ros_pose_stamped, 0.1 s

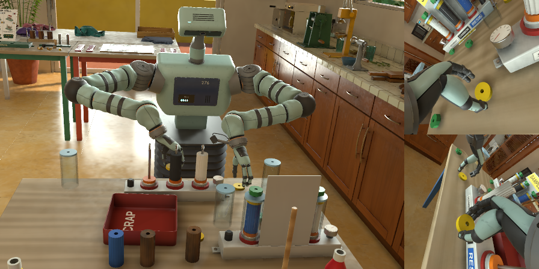R 491 -116 873, 0 0 -100, 52 85 0, 33, tips 12 15 104, 21 60 105, 5 61 105. L 523 123 834, 0 0 -100, -93 -36 0, 56, tips 12 -5 105, 20 -73 105, 5 -74 105. Base. Camera 1814 -223 1518, -92 14 -37, 13 99 7
right_pose: {position: {x: 0.4915, y: -0.1160, z: 0.8734}, orientation: {x: 0.272, y: 0.962, z: 0.002, w: 0.001}}
right_gripper: {position: 0.0328}
right_thumb: {thumb_x: 0.0124, thumb_y: 0.0149, thumb_z: 0.1045}
right_index: {index_x: 0.0209, index_y: 0.0599, index_z: 0.1053}
right_middle: {middle_x: 0.0053, middle_y: 0.0607, middle_z: 0.1050}
left_pose: {position: {x: 0.5227, y: 0.1226, z: 0.8342}, orientation: {x: -0.823, y: 0.568, z: 0.000, w: 0.000}}
left_gripper: {position: 0.0559}
left_thumb: {thumb_x: 0.0122, thumb_y: -0.0048, thumb_z: 0.1046}
left_index: {index_x: 0.0199, index_y: -0.0731, index_z: 0.1051}
left_middle: {middle_x: 0.0050, middle_y: -0.0736, middle_z: 0.1052}
base: {forward: 0.0000, left: 0.0000, turn_left: 0.000}

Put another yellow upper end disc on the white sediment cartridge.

right_pose: {position: {x: 0.4993, y: -0.1148, z: 0.9219}, orientation: {x: 0.271, y: 0.962, z: 0.001, w: -0.001}}
right_gripper: {position: 0.0183}
right_thumb: {thumb_x: 0.0135, thumb_y: 0.0322, thumb_z: 0.1003}
right_index: {index_x: 0.0184, index_y: 0.0493, index_z: 0.1023}
right_middle: {middle_x: 0.0049, middle_y: 0.0511, middle_z: 0.1020}
left_pose: {position: {x: 0.5227, y: 0.1226, z: 0.8340}, orientation: {x: -0.823, y: 0.569, z: 0.000, w: 0.000}}
left_gripper: {position: 0.0563}
left_thumb: {thumb_x: 0.0123, thumb_y: -0.0046, thumb_z: 0.1046}
left_index: {index_x: 0.0199, index_y: -0.0733, index_z: 0.1051}
left_middle: {middle_x: 0.0050, middle_y: -0.0738, middle_z: 0.1052}
